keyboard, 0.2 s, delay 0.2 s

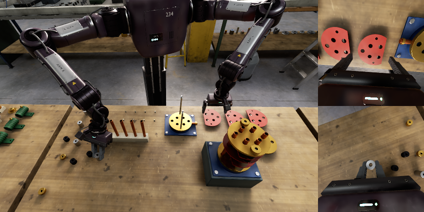R -293 633 284, -16 87 -47, -95 0 32, 24. L 282 665 545, 1 100 7, -100 0 5, 110. Base. Camera 736, -3 75 67, 100 4 0

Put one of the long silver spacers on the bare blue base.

R> d36 r31 w16 q8 x24
